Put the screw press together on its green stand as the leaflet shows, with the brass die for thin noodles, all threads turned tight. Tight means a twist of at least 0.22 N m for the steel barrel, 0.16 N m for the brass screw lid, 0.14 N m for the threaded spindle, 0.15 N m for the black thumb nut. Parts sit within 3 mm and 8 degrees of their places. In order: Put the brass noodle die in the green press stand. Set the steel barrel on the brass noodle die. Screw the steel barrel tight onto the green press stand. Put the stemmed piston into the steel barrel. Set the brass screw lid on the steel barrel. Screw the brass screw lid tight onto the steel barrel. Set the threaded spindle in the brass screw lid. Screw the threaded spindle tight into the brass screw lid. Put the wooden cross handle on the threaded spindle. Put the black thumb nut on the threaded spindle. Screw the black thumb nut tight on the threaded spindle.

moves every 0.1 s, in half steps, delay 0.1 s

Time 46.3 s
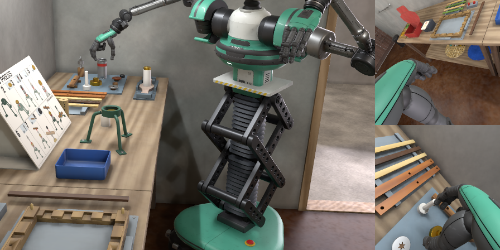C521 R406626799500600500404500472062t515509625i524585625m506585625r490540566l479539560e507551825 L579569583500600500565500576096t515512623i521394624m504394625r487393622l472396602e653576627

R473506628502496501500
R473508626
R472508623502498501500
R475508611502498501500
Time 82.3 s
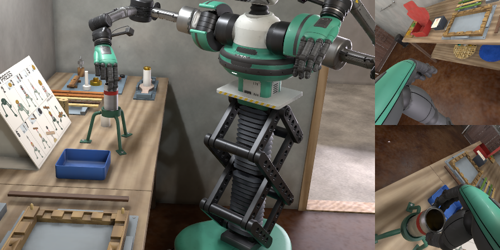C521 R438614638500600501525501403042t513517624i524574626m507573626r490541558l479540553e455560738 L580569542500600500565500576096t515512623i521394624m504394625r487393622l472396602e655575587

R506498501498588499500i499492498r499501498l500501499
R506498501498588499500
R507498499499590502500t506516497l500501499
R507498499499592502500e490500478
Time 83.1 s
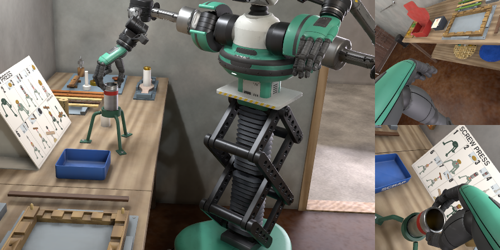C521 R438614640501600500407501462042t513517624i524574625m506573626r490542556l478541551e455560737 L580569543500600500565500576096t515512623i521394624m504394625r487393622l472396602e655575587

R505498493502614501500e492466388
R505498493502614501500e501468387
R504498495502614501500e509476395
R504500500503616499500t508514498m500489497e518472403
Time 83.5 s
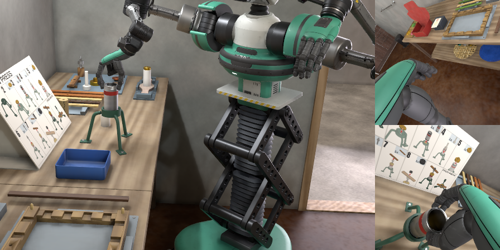C521 R439614638500600499410501544042t515518624i525574625m506576626r490543556l478542551e453553715 L580569542500600500565500576096t515512623i521394624m504394625r487393622l472396602e655575587

R507500505503616499500t505513499m500486497e524468415
R509498504503616499500t502511499i497492499e526476426
R508496501501590498500e517490451
R507496499501546498500t501514498m499489497
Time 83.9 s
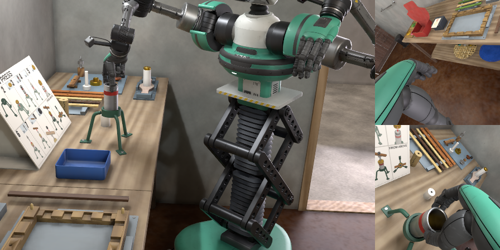C521 R439614639500600500472500596042t516518624i524574625m507575626r490543556l478542551e457548697 L580569543501600500565500576096t515512623i521394624m504394625r487393622l472396602e655575587

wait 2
R505498498t506514498
Rt503507499i499495499m500495498
Rt499500500i500499500m500499500
Rt500499500i500501500m500501500
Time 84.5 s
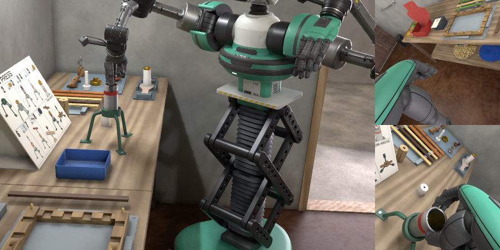C521 R439614639500600500483500599044t514517624i525575626m507576626r490543556l478542551e458548694 L580569543500600500565500576096t515512623i521394624m504394625r487393622l472396602e655575587

Rt500498500i500502500m500501500
Rt500498500i499502500m500502500
Rt500497500i499502500m500502500
Rt501497500i499504500m500505500r500499502l500498503
Rm500503499r500498506
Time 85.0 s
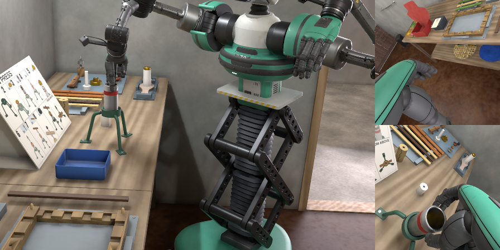C521 R440614639500600500484500599050t514514624i524579626m507578626r490543556l478542551e458548694 L580569542500600500565500576096t515512623i521394624m504394625r487393622l472396602e655575587

Rt501499500i500502499r500499505l501498506
Ri500500499r500499503l501500504
R500492500i500499500r500500502l501500502
R500482500r500500502l500500502e505486504
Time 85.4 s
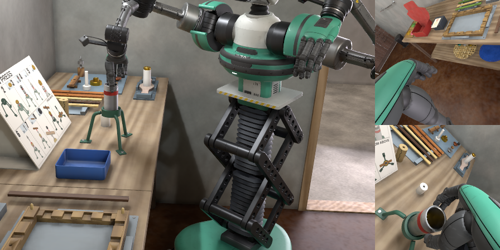C521 R440614639500600500484500599053t515513624i524581625m507581625r490541561l478540556e458548694 L580569542500600500565500576096t515512623i521394624m504394625r487393622l472396602e655575587

R498468504r500500502e508474506
R496458509500498500500r500500502e509468508
R484460528500494500500r500500502l500500502
R466470553500488500500r500500502
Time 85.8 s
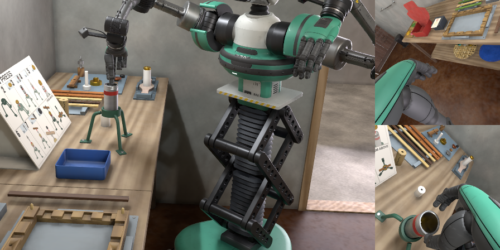C521 R439607640500600500482500598053t515513624i524581626m507581625r490541564l478540558e459543695 L580569542500600500565500576096t515512623i521394624m504394625r487393622l472396602e655575587

R449486582500484500500
R438496606502478501500r500499501l501499501
R435502618502472501500
R436508622500466500500
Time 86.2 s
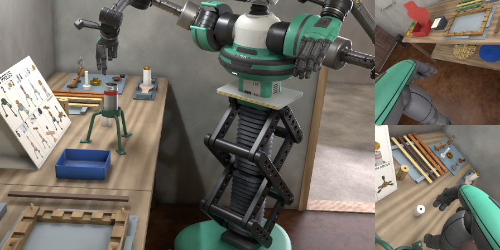C521 R427604659500600500468500595053t515513624i524581626m507581625r490540566l479539560e456543712 L580569542500600500565500576096t515512623i521394624m504394625r487393622l472396602e655575587

R438512626499460502500
R441516625501452503500
R444518624502448501500e531612638
R447520625502446501500e553628628
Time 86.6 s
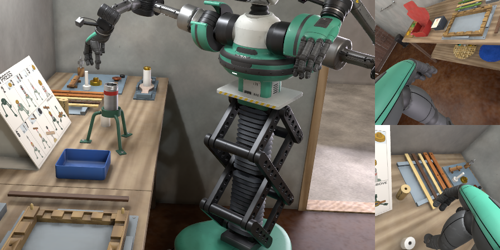C521 R415607686501600499440501580053t515513624i524581626m507581625r490540566l479539560e458554743 L580569543500600500565500576096t515512623i521394624m504394625r487393622l472396602e655575587

R447520632503446503500e574620615
R449520633501444503500 Le498502499
R453524637503448503500
R455524633501452503500
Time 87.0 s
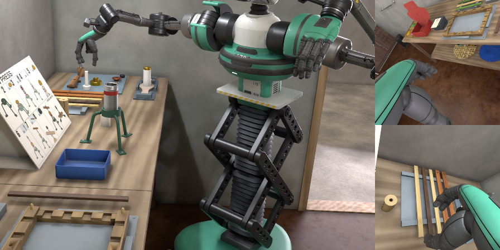C521 R404612714501600499413502549053t515513624i524581626m507581625r490540566l479539560e473580767 L580569543500600500565500576096t515512623i521394624m504394625r487393622l472396602e655575587

R457526634501458503500e578556541
R459526635501464503500e565546526
R463530634501470503500e551532518
R465530635501478503500e536520512
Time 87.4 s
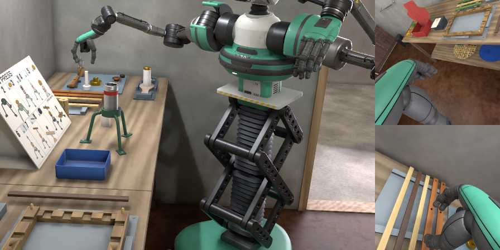C521 R395617742501600499402501521053t515513624i524581626m507581625r490540566l479539560e490593776 L580569543500600500565500576096t515512623i521394624m504394625r487393622l472396602e655575587

R469532635502484501500e523510508
R472532634501490503500e512508503
R477532627501494503500
R483532615500496500500
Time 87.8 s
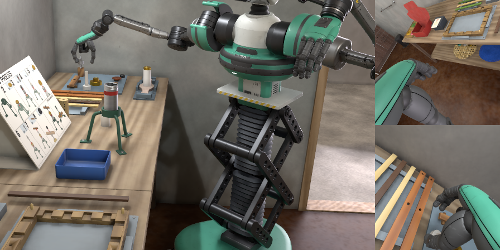C521 R389625771500600500400501509053t515513624i524581626m507581625r490540566l479539560e495596778 L580569543500600500565500576096t515512623i521394624m504394625r487393622l472396602e655575587

R487528595
R492526573
R495520550501500503500
R498516530
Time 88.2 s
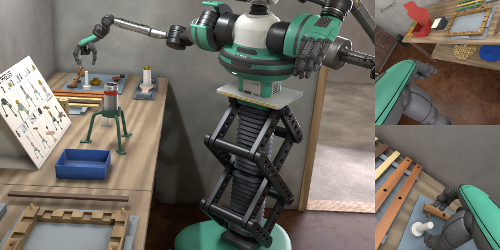C521 R387631790501600500400501508053t515513624i524581626m507581625r490540566l479539560e494595777 L580569543500600500565500576096t515512623i521394624m504394625r487393622l472396602e655575587

R498510514
R499504506
hold
hold
hold
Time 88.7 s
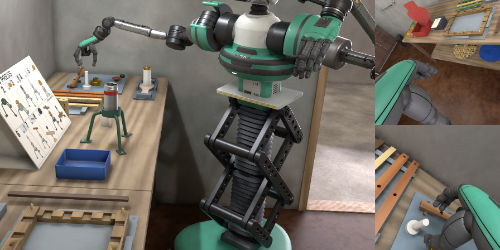C521 R387633793500600500400500508053t515513624i524581626m507581625r490540566l479539560e493595777 L580569543500600500565500576096t515512623i521394624m504394625r487393622l472396602e655575587

hold
hold
R498500499
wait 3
R499512502t500506500i500494500m500495500
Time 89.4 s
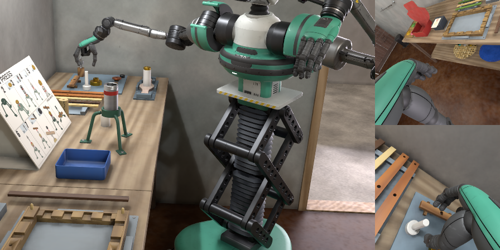C521 R387633793500600500400500508053t515513624i524581626m507581625r490540566l479539560e493595777 L580569543500600500565500576096t515512623i521394624m504394625r487393622l472396602e655575587

R497528501t500511500i500489500m500489500
R497538501t500504500i500498500m499498500l500500499e499516493
R499540502t501508499i500497499m499496499r500500498l500501498
R500532500t500502500i500496500m500497500r500501500l500501500
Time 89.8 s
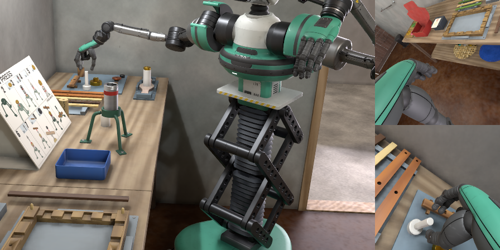C521 R386638793500600500400500508038t515520625i524573626m507573625r490540566l479539560e493596776 L580569543500600500565500576096t515512623i521394624m504394625r487393622l472396602e655575587

R500518500t500503500r500500501
R500508500t500502500m500496500l500500501
Rt500505499i500498499r500499500
Rt500501500i500500499m500499500
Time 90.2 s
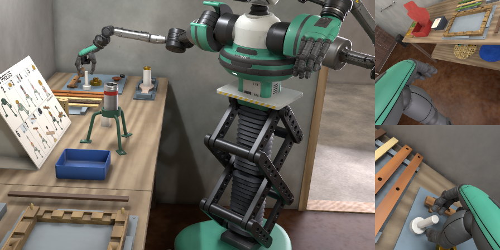C521 R386643793500600500400500508031t515524624i524569626m506570625r490540566l479540560e493598776 L580569543500600500565500576096t515512623i521394624m504394625r487393622l472396602e655575587

Ri500501500
Rt500500501i500498501m500498501r500501500
Rt500504500i500497500m500496500
Rt500505500i500495500m500495500
Rt500505500i500494500m500495500
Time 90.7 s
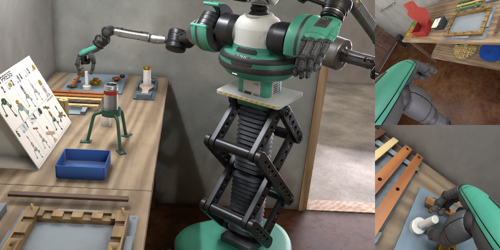C521 R386643793500600500400500508027t515526625i524567626m506568625r490540566l478539560e493598776 L580569543500600500565500576096t515512623i521394624m504394625r487393622l472396602e655575587

Rt500504500m500495500
Rt500504500i500495500m500495500
Rt500504500i500494500m500495500
Rt500504500i500494500m500495500
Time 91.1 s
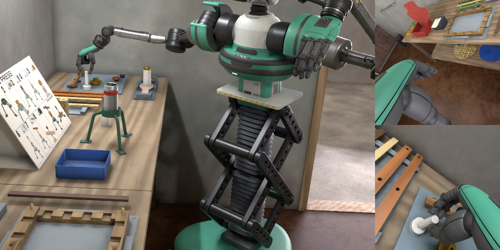C521 R386643793500600500400500508015t515531624i524561626m506562625r490541566l478539560e493598776 L580569543500600500565500576096t515512623i521394624m504394625r487393622l472396602e655575587

Rt499500500i500494500m500495500
Ri500499499m500495500
Rm500495500
Rt501503499i499499499
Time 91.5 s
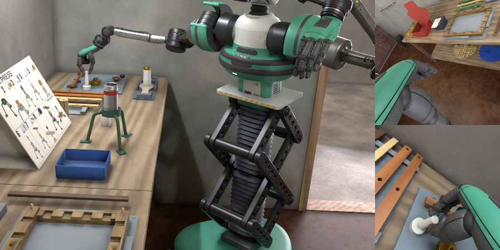C521 R386643793500600500400500508011t514531625i524557626m506556626r490541566l478539560e493598776 L580569542500600500565500576096t515512623i521394624m504394625r487393622l472396602e655575587

Rt501508498i499494499m500499499r500500499l500500499
Rt501509498m500499498r500500497l501500497
R500498500m500498498
R500490500r500500497
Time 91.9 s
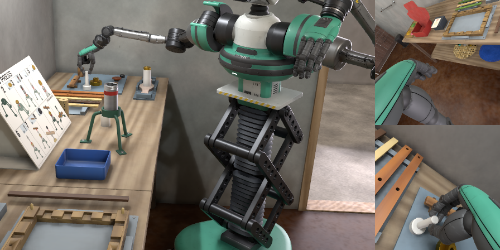C521 R386643793500600500400500508009t514532625i524556626m506555626r490541565l478539559e493598776 L580569543500600500565500576096t515512623i521394624m504394625r487393622l472396602e655575587

R502478496r500500497l500500498
R506468481l500500498
R514462463500498500500
R523454438500496500500i498494498r500501498l500501498
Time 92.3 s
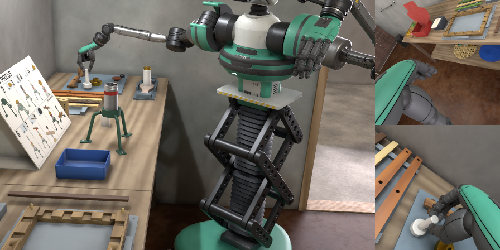C521 R387639791500600500400500508008t514533625i524557626m507555625r490540561l479540556e494597777 L580569543500600500565500576096t515512623i521394624m504394625r487393622l472396602e655575587

R530450417500496500500t502508498r500501498e526506509
R536446398500494500500t502509498i498493498m499497499r500501498l500501498e524508506
R540442384498494499500t502510497r500501498l500501498e517504505
R542444379499492497500r500501498l500501498e509498504
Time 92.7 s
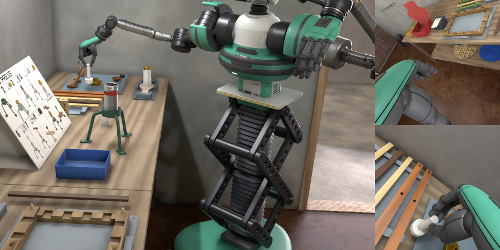C521 R393628774499600501400499504008t514533625i524557626m506555625r490541559l478541554e500598779 L580569543500600500565500576096t515512623i521394624m504394625r487393622l472396602e655575587

R543446377499490497500l500501498e499496502
R543444377498486499500r499501498e489492500
R543446377498484499500e481488498
R543446377499484497500e468484493
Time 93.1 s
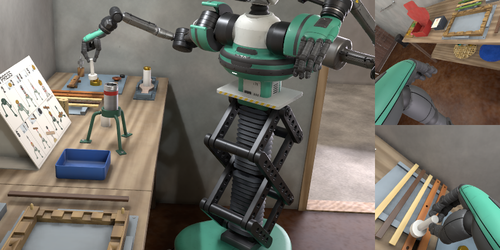C521 R402617748499600500400499497007t514533624i524557626m506554625r490542557l478542551e500597779 L580569543500600500565500576096t515512623i521394624m504394625r487393622l472396602e655575587

R544448375499484497500e457480488
R542450374498482499500t503509498i498492497e452476485
R544452375498482499500e443468480
R544452375499482497500e435458474
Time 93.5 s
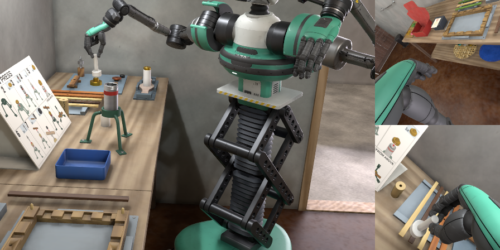C521 R411606721499600500401500485007t514533624i524557626m506554625r490543556l478542551e492593777 L580569543500600500565500576096t515512623i521394624m504394625r487393622l472396602e655575587

R544452375500482500500e430452465
R544452375498484499500e430446461
R544454375498484499500
R544458375500486500500
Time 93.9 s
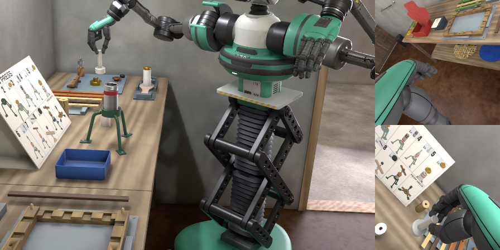C521 R419597697499600500403500474007t514533625i524556626m506554625r490543556l478542551e478583771 L580569543500600500565500576096t515512623i521394624m504394625r487393622l472396602e655575587

R544458375498488499500
R544460375498490499500
R543464377498492499500
R541470385498494499500e464424412
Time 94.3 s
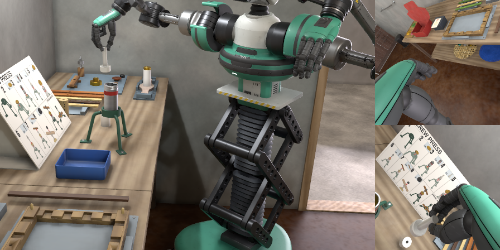C521 R429587667500600500407500464007t514533625i524556626m506554625r490543556l478542551e463566756 L580569543500600500565500576096t515512623i521394624m504394625r487393622l472396602e655575587

R538478399498494499500e477432418
R529488419
R523500438
R514508463499498502500t502508498m500499499
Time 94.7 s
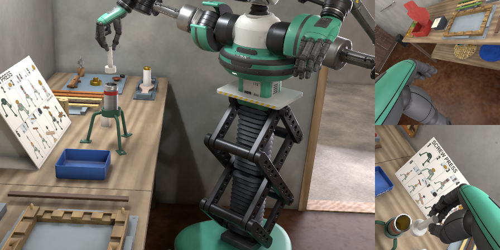C521 R437582644501600500408501461007t514533625i524556626m506554625r490543556l478542551e457552738 L580569542500600500565500576096t515512623i521394624m504394625r487393622l472396602e655575587

R505512483t502506499i499494498m501500500r500500501l501500501
R502508495l501499501
R500502500498500499500t502507498r500500502
Rl500499501
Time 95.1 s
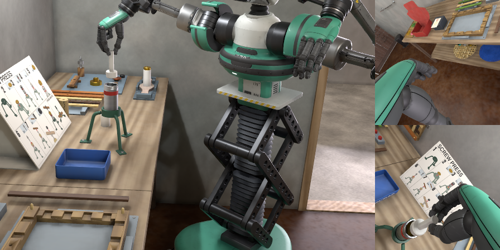C521 R439584639500600500408500460008t514532625i524556626m506555625r490542557l478542552e456550733 L580569542500600500565500576096t515512623i521394624m504394625r487393622l472396602e655575587

hold
hold
R498508504497500501500
R498522505496500500500
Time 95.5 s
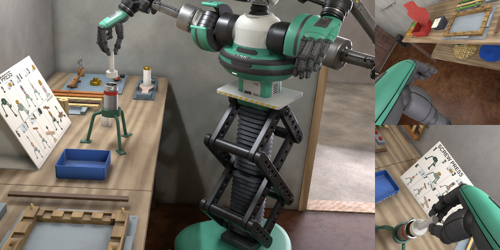C521 R439584639500600500408500460008t514533625i524556626m507555625r490542558l478541553e456550734 L580569542500600500565500576096t515512623i521394624m504394625r487393622l472396602e655575587

R498542505
R499560502498500499500
R500564500
R500562500e499510506
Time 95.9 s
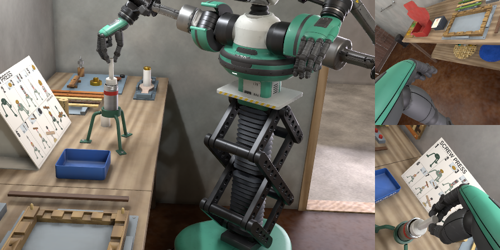C521 R438593639500600497408499460008t514533625i524556626m507555625r490542558l478541553e456554736 L580569543500600500565500576096t515512623i521394624m504394625r487393622l472396602e655575587

R500554500e499508502
R500544500
R501536503
R501526503
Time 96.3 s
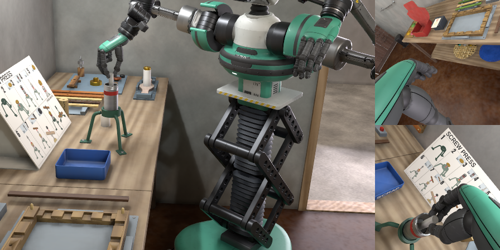C521 R438605639500600497408499460008t514533625i524556626m507555625r490542558l478541553e455557737 L580569542500600500565500576096t515512623i521394624m504394625r487393622l472396602e655575587

R500518500
R500510500
R500504500
hold
